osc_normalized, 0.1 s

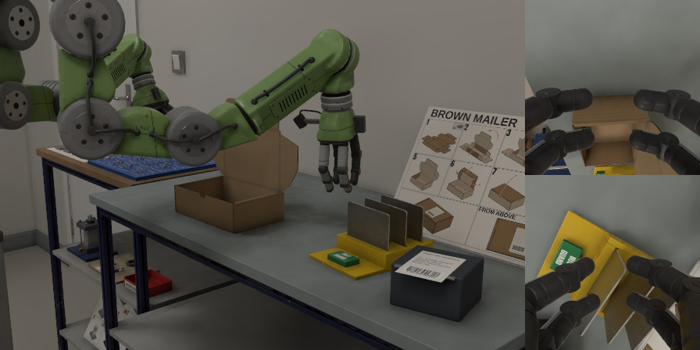R 531 -346 152, 15 2 -99, 90 42 14, 26, tips 18 -22 147, 18 20 147, -18 20 147, -18 -20 147. L 502 275 154, 9 -38 -92, 100 2 9, 29, tips 19 23 130, 18 -23 130, -18 -22 130, -18 22 130. Base. Camera -387 -1193 462, 63 74 -23, 76 -64 -1

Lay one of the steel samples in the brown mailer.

[0.025, -0.070, 0.000, 0.006, 0.026, -0.179, 0.65, 0.000, 0.012, -0.001, 0.000, 0.008, 0.002, 0.000, 0.006, 0.002, 0.000, 0.000, 0.000, -0.001, -0.002, 0.001, 0.000, 0.000, 0.000, 0.53, 0.000, 0.000, 0.000, 0.000, 0.000, 0.000, 0.000, 0.000, 0.000, 0.000, 0.000, 0.000, 0.000, 0.000, 0.000]
